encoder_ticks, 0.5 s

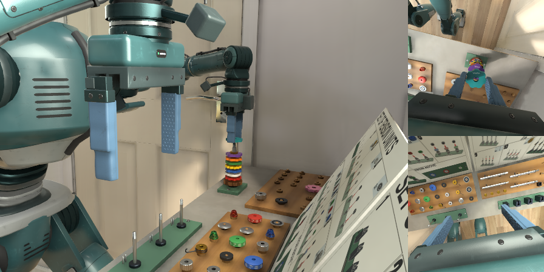R joints 89 43 -62 116 -78 115 -105, 379 -174 235, 0 0 -100, 0 -100 0, 110. L joints 70 97 -61 129 98 -96 33, 291 394 150, -1 0 -100, 0 100 0, 43. Torso joints 324. Base. Camera 589 -485 326, -40 90 -19, 91 41 2
3058,2542,1344,3363,1157,3354,848,110,2848,3157,1354,3518,3166,955,2423,43,324,0,0,2048

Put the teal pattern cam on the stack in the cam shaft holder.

3058,2542,1344,3363,1157,3354,848,110,2844,3158,1354,3518,3164,958,2330,30,324,0,0,2048
